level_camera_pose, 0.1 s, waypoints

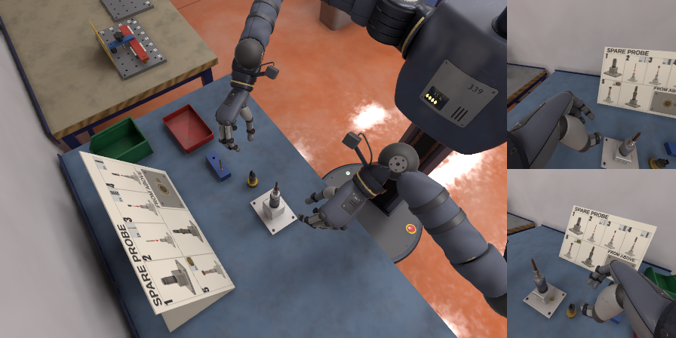R -37 720 472, 26 88 -40, -76 -7 -65, 34, tips 15 22 125, 23 71 125, 7 71 125, -10 41 66, -22 39 60. L 113 689 267, -53 81 26, 44 0 90, 15, tips 15 -26 125, 15 -67 125, 6 -44 75, -10 -40 66, -21 -39 60. Base. Camera 1723, -1 88 47, 100 1 0
R491680368526588460424493435034t500500500i500500500m500500500r500500500l500500500 L528672317447581526544500590015t500500500i500500500m500500500r500500500l500500500 B500500500

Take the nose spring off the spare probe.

R489674371527579445411500455033i501499500 L521675331448582525544500590014t500499499i499500500r499500500
